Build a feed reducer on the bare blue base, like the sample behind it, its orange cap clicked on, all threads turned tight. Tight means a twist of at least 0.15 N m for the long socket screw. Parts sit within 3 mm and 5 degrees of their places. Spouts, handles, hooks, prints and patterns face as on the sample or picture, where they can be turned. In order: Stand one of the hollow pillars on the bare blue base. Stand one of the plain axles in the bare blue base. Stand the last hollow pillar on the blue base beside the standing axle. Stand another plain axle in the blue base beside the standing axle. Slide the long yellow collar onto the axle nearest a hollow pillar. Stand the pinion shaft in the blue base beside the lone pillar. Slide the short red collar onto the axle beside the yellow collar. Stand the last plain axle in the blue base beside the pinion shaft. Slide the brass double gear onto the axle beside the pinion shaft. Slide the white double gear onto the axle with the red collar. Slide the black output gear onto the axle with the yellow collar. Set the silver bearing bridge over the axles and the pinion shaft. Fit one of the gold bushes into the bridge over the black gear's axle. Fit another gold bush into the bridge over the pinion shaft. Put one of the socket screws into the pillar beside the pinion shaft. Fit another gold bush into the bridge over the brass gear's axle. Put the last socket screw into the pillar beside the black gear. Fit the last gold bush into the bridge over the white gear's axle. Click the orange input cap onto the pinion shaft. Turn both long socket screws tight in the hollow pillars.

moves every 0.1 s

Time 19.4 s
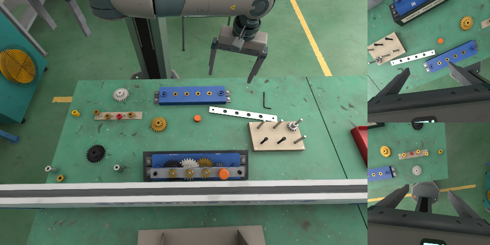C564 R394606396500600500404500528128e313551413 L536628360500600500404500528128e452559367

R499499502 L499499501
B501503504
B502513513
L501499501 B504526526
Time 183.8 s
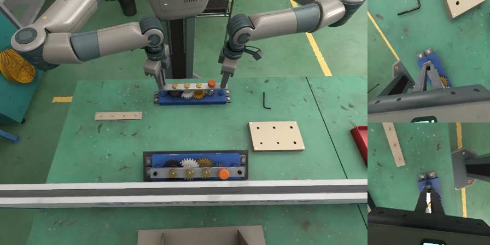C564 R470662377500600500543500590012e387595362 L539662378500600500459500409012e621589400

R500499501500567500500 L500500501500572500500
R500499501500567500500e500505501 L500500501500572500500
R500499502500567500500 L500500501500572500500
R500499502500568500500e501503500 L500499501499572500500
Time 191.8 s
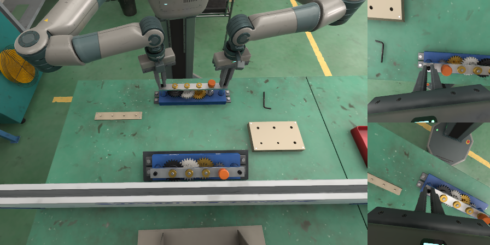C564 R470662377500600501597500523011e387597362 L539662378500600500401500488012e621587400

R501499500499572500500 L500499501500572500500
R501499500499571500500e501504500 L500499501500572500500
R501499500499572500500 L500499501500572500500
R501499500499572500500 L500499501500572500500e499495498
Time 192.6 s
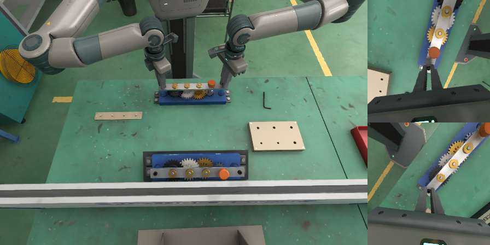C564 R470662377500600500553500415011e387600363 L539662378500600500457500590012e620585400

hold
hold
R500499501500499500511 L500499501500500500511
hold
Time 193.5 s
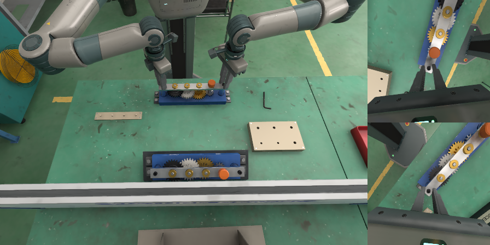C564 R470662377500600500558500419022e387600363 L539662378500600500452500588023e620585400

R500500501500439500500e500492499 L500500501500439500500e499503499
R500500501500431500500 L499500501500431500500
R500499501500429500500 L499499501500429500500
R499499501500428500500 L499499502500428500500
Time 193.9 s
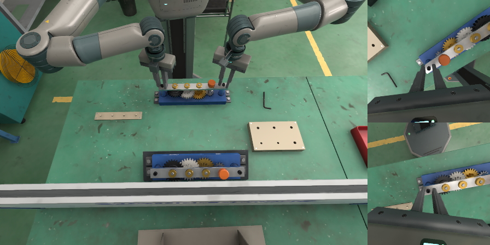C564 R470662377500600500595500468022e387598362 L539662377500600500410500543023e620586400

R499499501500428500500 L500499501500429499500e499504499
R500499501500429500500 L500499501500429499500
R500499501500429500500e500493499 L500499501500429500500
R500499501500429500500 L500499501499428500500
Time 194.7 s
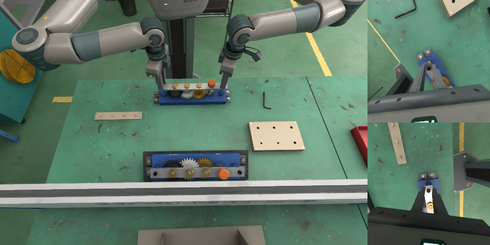C564 R470662377500600500517500599022e387595362 L539662378500600500471500404023e620589400

R500499501500429500500 L500500501500429500500
R500499501500429500500 L500499501499429500500
R500500501501429500500e500494499 L499500501499429500500
R500499501501428500500 L499499502500428500500e498503499
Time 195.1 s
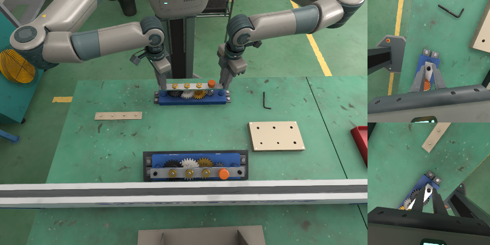C564 R470662377500600500440500580022e387593362 L539662378500600500550500413023e621590401

R500499501500428500500 L500499501500428500500
R500498501500428500500 L500498501500428500500
R500500502500428500500 L500500501500428500500
R500500501500429500500e500496500 L500500501500429500500
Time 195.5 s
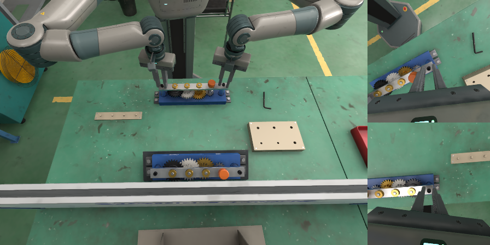C564 R470662377500600500401500511022e387591362 L539662378500600500597500477023e621592401

R500499501500429500500 L500499501500429500500
R500499501500429500500 L500499501500429500500e499504500
R499499501500428500500 L500499502500428499500
R499499501500428500500e501495500 L500499501500428499500
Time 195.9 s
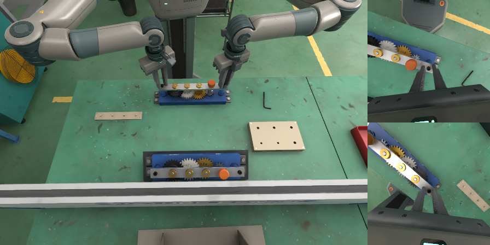C564 R470662377500600500423500436022e387589362 L539662378500600500584500554023e621593401

R500499501500428500500 L500499501500428499500
R500499501500432500500 L499499501499432500500
R500499501500451500500 L499499501499451500500
R500499501500473500500 L500499501500473500500
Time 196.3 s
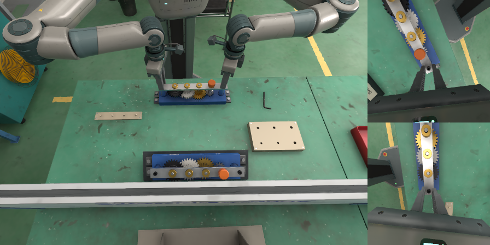C564 R470662377500600500488500401022e387588362 L539662378500600500524500597023e620595401

hold
R500500501500497500477 L500500501500497500477
hold
hold
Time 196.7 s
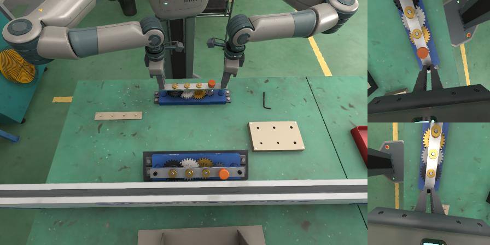C564 R470662377500600500497500400012e387588362 L539662378500600500515500599012e620596401

hold
R500499501500504500500 L500499501500504500500
R500499501500523500500e501499500 L500499501500523500500e500494499
R500499501500545500500 L500499501500545500500
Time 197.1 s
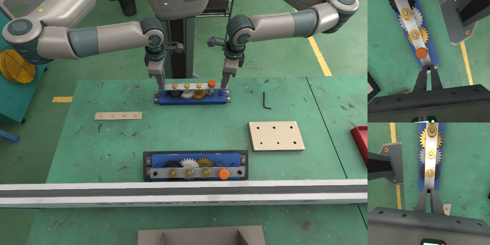C564 R470662377500600500485500401012e387588362 L539662378500600500527500596012e620595401

R500499501500562500500 L500499501500562500500
R500499501500569500500 L500499502500569500500
R500499502500571500500e500506501 L500499502500571500500
R500499502500571500500 L500499502500571500500
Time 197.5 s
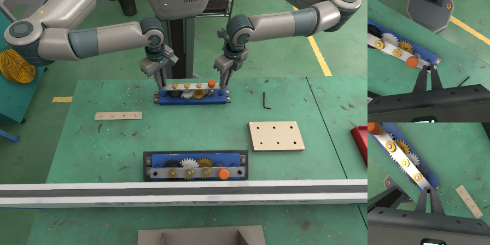C564 R470662377500600500420500439012e387589362 L539662377500600500586500550012e620593401

R500499502500571500500e502502500 L500499502500571500500
R500500502500571500500 L500499502500571500500e500495499
R500500502500572500500 L500499502500572500500
R501500502500572500500 L500499502500572500500
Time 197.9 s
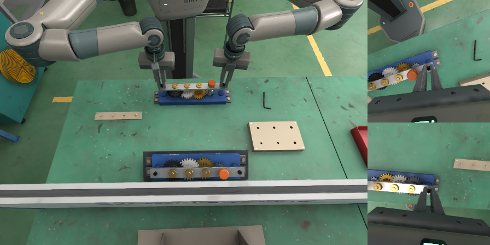C564 R470662377500600500401500516012e387590362 L539662377500600500596500472012e620592400

R501499502500572500500 L500499502500572500500
R501499502500571500500 L500499502501571500500
R501499502500571500500e501506500 L500499502501571500500e499495499
R501499502500571500500 L500499502500572500500
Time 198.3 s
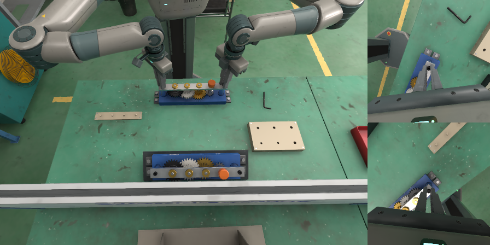C564 R470662377500600500444500583012e387593362 L539662377500600500546500411012e620591400

R501499502500572500500 L500499502500572500500
R502499502500572500500e499506500 L500499502500572500500
R502500501500572500500 L500499501500571500500
R502500501500571499500 L500499501500571500500e499494499
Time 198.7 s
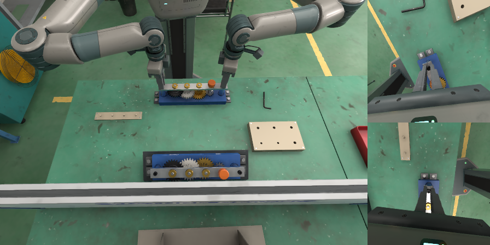C564 R470662377499600500521500598012e387594362 L539662378500600500467500406012e621589400

R502499501500571499500e500505501 L500499501500571500500
R502499501499572499500 L500499501500572500500
R502499501499572500500 L500499501500572500500
R502499501499572500500 L500499501500572500500
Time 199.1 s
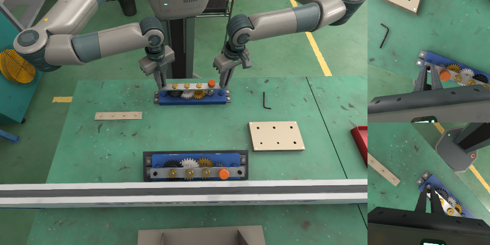C564 R470662377499600500586500552012e387596362 L539662378500600500409500459012e621588400

R501499500499571500500e500507501 L500499501500572500500e499496498
R501499500499571500500 L500499501500572499500
R501499500499572500500e500503500 L500499501500571499500
R501499500499572500500 L500499501500571499500
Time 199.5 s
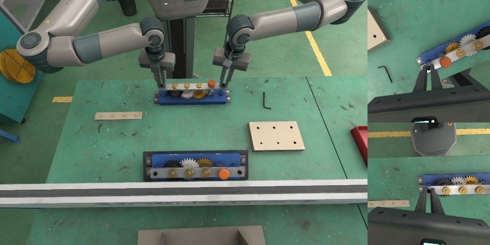C564 R470662377500600500596500473012e387598363 L539662378500600500407500538012e620586400

R501499500499572500500 L500499501500571500500e499496499
R500499500499568500500 L500499501500568500500
R500499500500549500500 L500499501500550500500
R500499501500527500500
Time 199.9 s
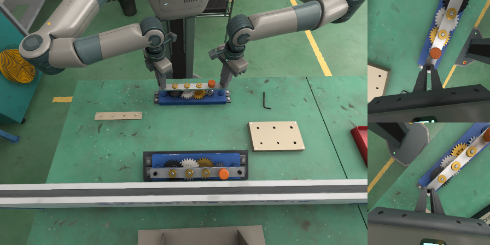C564 R470662377500600500557500418012e387600363 L539662378500600500453500588012e620585400

hold
hold
hold
hold
R500499501500500500511 L500499501500500500511
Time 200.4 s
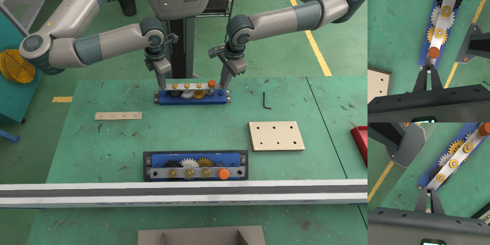C564 R470662377500600500553500415012e387601363 L539662378500600500457500590012e620585400

hold
hold
hold
R500500501500488500500 L500500501500488500500
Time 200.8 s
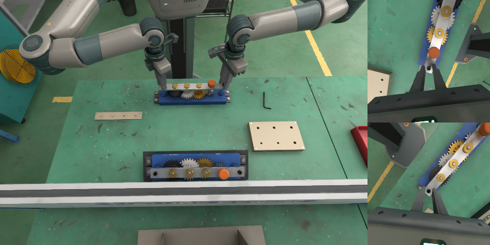C564 R470662377500600500553500415023e387601363 L539662378500600500457500590023e620585400

R500500501500466500500 L500499501500466500500
R500499501500446500500e499494499 L500499501500446500500e499502499
R500499501500434500500 L500499501500434500500
R500499501500430500500 L500499501500430500500
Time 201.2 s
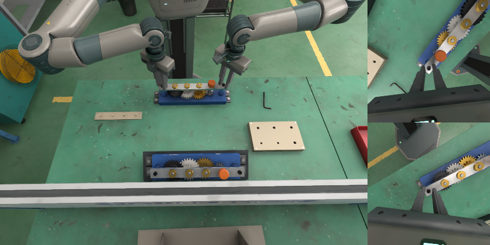C564 R470662377499600500586501450023e387599362 L539662377500600500420500560023e620586400

R500499501500429499500e499494500 L499499502500429500500
R500499501500429499500 L500499501500429500500
R500499501500429499500 L499499501500429500500e498503499
R500499501500428500500 L500500501500428500500
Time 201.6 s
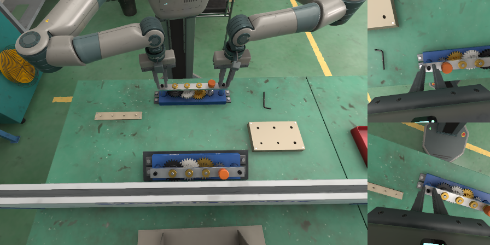C564 R470662377500600500596500528023e387597362 L539662378500600500401500484023e620587400

R500499501500428500500e499494499 L500500501500428500500
R500499501500428500500 L500499501500428500500
R500499501500429500500 L500499501500429500500e500502500
R500499501500429500500e499492499 L500499501500429500500
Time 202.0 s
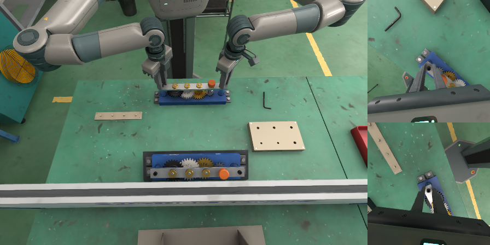C564 R470662377500600500546500589023e387595362 L539662378500600500444500417023e620589400

R500499501500429500500 L500499501500429500500
R500499501500428500500 L500499501500428500500
R500499501500428500500 L500499501499428499500
R500500501500428500500e498496500 L500499501499428499500
